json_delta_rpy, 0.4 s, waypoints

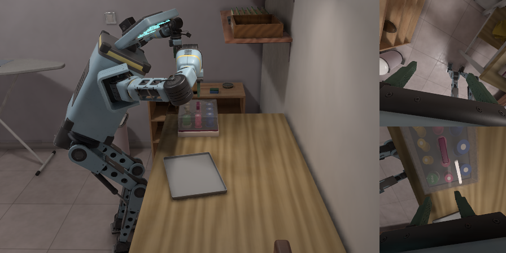R 395 -232 215, 1 1 -100, 97 -25 1, 51. L 436 345 245, 1 -1 -100, 0 -100 1, 110. Base. Camera 37 -1865 828, 19 89 -42, 98 -22 -3

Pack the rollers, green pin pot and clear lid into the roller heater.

{"right": {"position": {"x": -20.2, "y": -36.7, "z": 7.8}, "rotation": {"roll": -0.2, "pitch": 0.2, "yaw": 0.1}}, "left": {"position": {"x": 0.1, "y": 0.1, "z": -0.1}}, "base": {"forward": 0.0, "left": 0.1, "turn_left": 0.0}}
